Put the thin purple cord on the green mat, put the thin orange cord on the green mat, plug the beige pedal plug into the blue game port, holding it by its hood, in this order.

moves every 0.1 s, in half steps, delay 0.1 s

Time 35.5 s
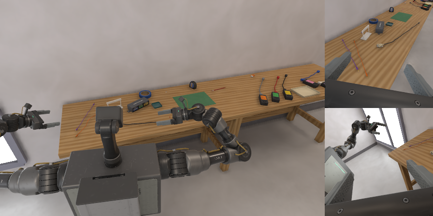C535 R492673471402519501505517598110e598705441 L343686491559539571571519432110e291694391

hold
R500496500 L500498500
R500490500e500490500 L500490500e500490500
R500480500e500480500 L500480500e500478500
R500470500e500468497 L500468500e500468500
R502460499e500460500 L502460499e500460500
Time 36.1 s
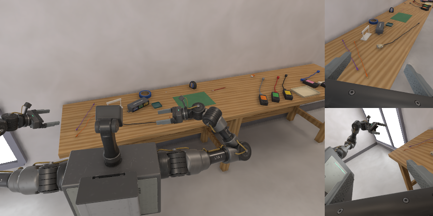C535 R492671472402519501505518598110e598703441 L343684491559539571571519432110e291692391

R500450500e500452503 L500450500e500456503
R500446500e500450506 L500446500e501454507
R500446500e500450503 L500446500e500454506
R500452500e500454500 L500452500e500454503
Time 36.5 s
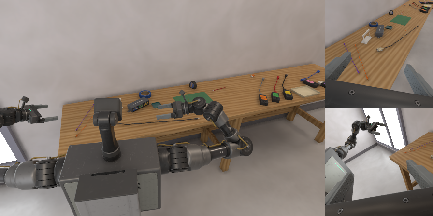C535 R492662472402519501505518598110e598694441 L343675491559539571571519432110e291683391

R500456500e500456500 L500456500e500454500
R500456500e500456500 L500456500e500456500
R500458500e500458500 L500458500e500456500
R500454500e500456500 L500454500e500456500
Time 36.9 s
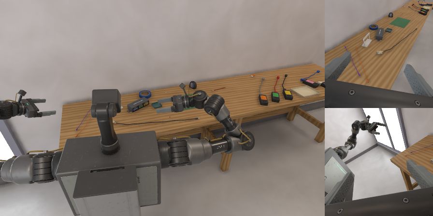C535 R492653472402519501505518598110e598685442 L343665491559539571570519432110e291674392

R499456498e500456500 L500456500e500456500
R500458500e502456499 L500456500e500456500
R500460500e500460500 L500460500e500460500
R500460500e500462500 L500460500e500460500
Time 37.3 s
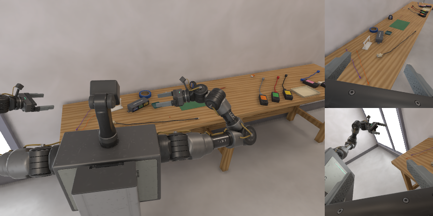C535 R492644471402519501505517598110e598676441 L343657491559539571570519432110e291665392

R500458500e500460500 L500458500e500460500
R500460500e500460500 L500458500e500460500
R502462499e500462497 L502462499e500462497
R502458499e500458500 L502458499e500458500
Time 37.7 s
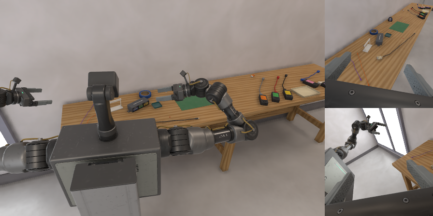C535 R492636472402519501505518598110e598668442 L343649491559539571570519432110e291658392

R500458500e500458500 L500458500e500458500
R500458500e498458501 L500458500e500458500
R500458500e500458500 L500458500e500456500
R500458500e500458500 L500460500e500458500
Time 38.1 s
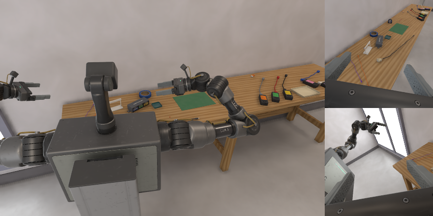C535 R492628472402519501505518598110e598660442 L343640491559539571571519432110e291649392

R500458500e500458500 L500458500e500458500
R500456500e500456500 L500456500e500458500
R500458500e500458500 L500456500e500458500
R500464500e500462497 L500464500e500460497
